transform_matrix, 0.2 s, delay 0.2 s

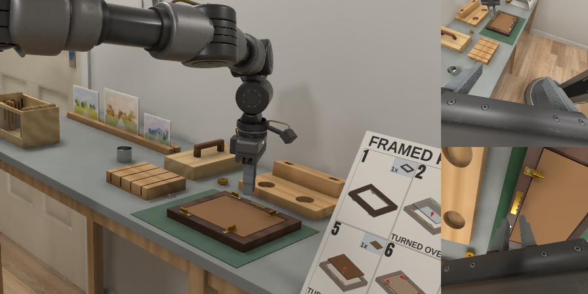R 625 -452 55, 0 0 -100, -99 -17 0, 18. L 506 124 303, -7 -81 -58, -98 15 -9, 110. Camera -574 -896 525, 88 38 -29, 41 -91 4
right matrix: 0.169 -0.986 -0.001 0.625 -0.986 -0.169 0.002 -0.452 -0.002 0.000 -1.000 0.055; gripper: 0.018
left matrix: -0.164 -0.984 -0.074 0.506 -0.568 0.155 -0.809 0.124 0.807 -0.091 -0.584 0.303; gripper: 0.110

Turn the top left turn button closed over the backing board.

right matrix: -0.365 -0.931 -0.001 0.646 -0.931 0.365 0.003 -0.414 -0.002 0.002 -1.000 0.039
left matrix: -0.164 -0.984 -0.074 0.506 -0.567 0.155 -0.809 0.125 0.807 -0.091 -0.583 0.303
